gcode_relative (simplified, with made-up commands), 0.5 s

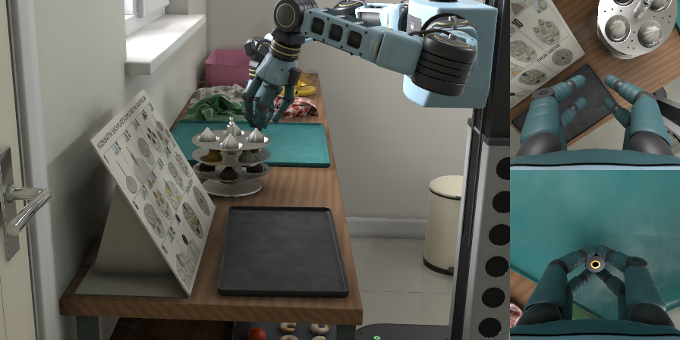R 499 -347 42, 0 0 -100, 68 73 0, 0, tips 19 -5 131, 19 9 131, -19 8 132, -19 -7 132. L 459 307 221, 28 -20 -94, -57 -82 0, 26, tips 19 21 131, 19 -21 131, -19 -21 131, -19 21 131. Base. Camera 400 1782 564, 5 -95 -30, -100 -5 1

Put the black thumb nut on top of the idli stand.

T1 G91 G1 X10.0 Y81.7 Z45.7 A0.0 B-0.1 C35.0 S0.0
T2 G91 G1 X0.0 Y0.0 Z0.0 A0.0 B0.0 C0.0 S25.6
